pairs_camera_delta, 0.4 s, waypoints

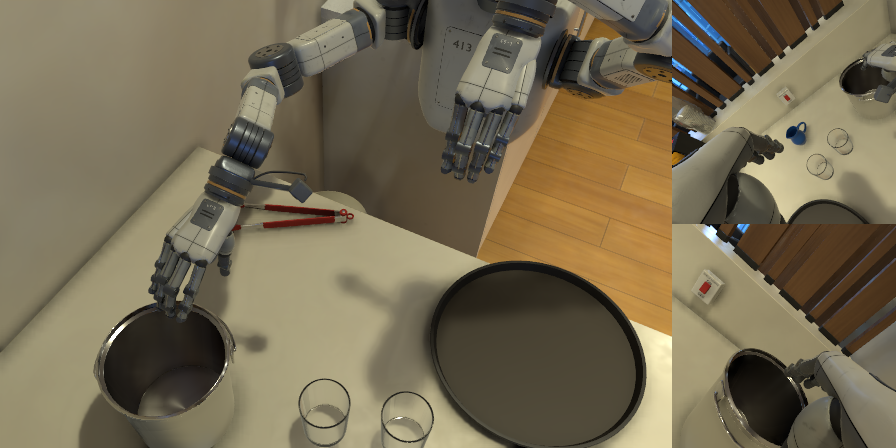R -192 95 947, -19 81 56, -42 45 -79, 96, tips 15 -12 123, 21 106 124, 4 106 125, -13 107 122, -28 104 102. L 166 -109 817, 0 63 77, 47 -68 56, 96, tips 15 12 123, 21 -106 124, 4 -106 125, -13 -107 122, -28 -104 102. Camera 1032, 0 -64 -77

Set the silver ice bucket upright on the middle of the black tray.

R: position x=+4 y=+3 z=+0 rotation rx=-1.0 ry=+2.6 rz=-0.5 thumb thumb_x=+0 thumb_y=+0 thumb_z=+0 index index_x=+0 index_y=+0 index_z=+0 ring ring_x=+0 ring_y=+0 ring_z=+0 | L: position x=+0 y=+0 z=+0
